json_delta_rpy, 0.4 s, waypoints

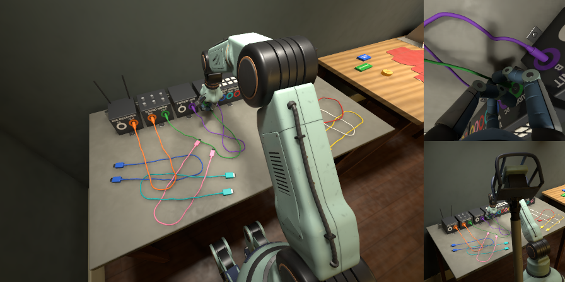R 605 -58 45, 14 0 -99, 99 0 14, 14, tips 0 28 103, 8 -1 130, -8 -1 130. Base. Camera 49 180 589, 56 -25 -79, -40 -91 0

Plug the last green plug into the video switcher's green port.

{"arm": {"position": {"x": 8.3, "y": -4.5, "z": -1.9}, "rotation": {"roll": 0.0, "pitch": -0.1, "yaw": 0.1}, "grip": 0.09, "thumb": {"thumb_x": 0.0, "thumb_y": -0.2, "thumb_z": -0.6}, "index": {"index_x": -14.2, "index_y": -0.9, "index_z": -8.9}, "middle": {"middle_x": 16.1, "middle_y": -0.8, "middle_z": -11.7}}}
